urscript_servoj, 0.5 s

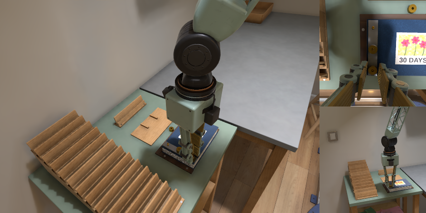R joints -15 47 106 0 27 -147, 762 190 66, 0 0 -100, -31 -95 0, 25. Torso joints 163. Base. Camera 664 544 574, 36 -66 -66, -90 -42 -7
servoj([-0.2544, 0.8166, 1.8553, -0.0008, 0.4718, -2.5688])
rq_move(219)
set_torso([0.163])
set_base([0.000, 0.000, 0.0000])

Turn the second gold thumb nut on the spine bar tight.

servoj([-0.2536, 0.8159, 1.8582, 0.0041, 0.4656, -2.4260])
rq_move(255)
set_base([0.000, 0.000, 0.0001])
